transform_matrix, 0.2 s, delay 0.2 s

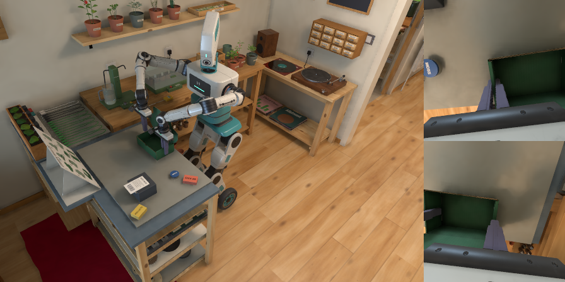R 491 -134 103, 0 1 -100, 1 -100 -1, 0. L 484 77 45, 0 1 -100, 3 -100 -1, 8. Base. Camera 1265 1284 1307, -54 -55 -63, -74 67 5
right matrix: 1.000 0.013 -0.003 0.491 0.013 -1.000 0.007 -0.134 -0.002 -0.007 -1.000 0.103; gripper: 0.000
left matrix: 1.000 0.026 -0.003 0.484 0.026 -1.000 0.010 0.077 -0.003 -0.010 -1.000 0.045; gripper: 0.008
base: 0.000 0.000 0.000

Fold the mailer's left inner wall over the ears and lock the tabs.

right matrix: 1.000 0.013 -0.004 0.491 0.013 -1.000 0.007 -0.134 -0.004 -0.007 -1.000 0.092; gripper: 0.003
left matrix: 1.000 0.026 -0.003 0.484 0.026 -1.000 0.018 0.077 -0.002 -0.018 -1.000 0.045; gripper: 0.000
